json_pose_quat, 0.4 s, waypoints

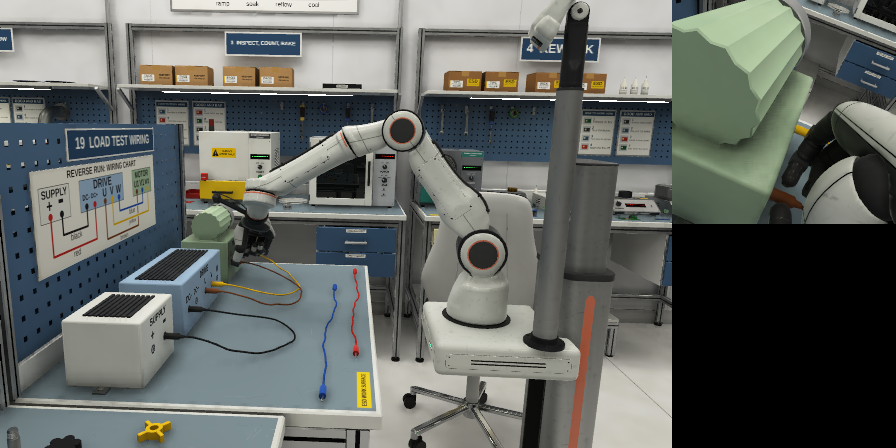R 738 -208 47, 30 0 -95, 2 -100 1, 9, tips 24 45 155, 25 89 157, 9 62 103, -14 58 90, -30 56 80. Base. Camera 357 1267 467, 6 -98 -19, -100 -6 2
{"arm": {"position": [0.738, -0.208, 0.047], "rotation": [0.004, 0.988, 0.013, 0.154], "gripper": 0.009, "thumb": [0.024, 0.045, 0.155], "index": [0.025, 0.089, 0.157], "middle": [0.009, 0.062, 0.103], "ring": [-0.014, 0.058, 0.090], "little": [-0.030, 0.056, 0.080]}, "base": [0.000, 0.000, 0.000]}

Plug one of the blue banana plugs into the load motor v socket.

{"arm": {"position": [0.732, -0.208, 0.059], "gripper": 0.008, "middle": [0.009, 0.062, 0.105], "ring": [-0.014, 0.058, 0.093], "little": [-0.030, 0.056, 0.084]}}
